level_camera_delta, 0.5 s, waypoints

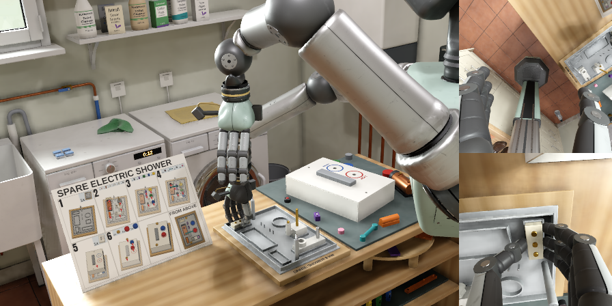R -21 855 1489, -4 100 6, -53 -7 85, 20, tips 0 -20 144, 23 18 147, 0 17 146, -23 17 147. L -7 465 1060, 0 100 0, 23 0 97, 126, tips 0 76 145, 23 -74 147, 0 -74 147, -23 -74 147. Base. Camera 903, -2 38 92, 100 6 0

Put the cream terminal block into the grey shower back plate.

R500501500500500500508t500496500i500504500m500504500r500504500 L500500500500500500500 B500500500
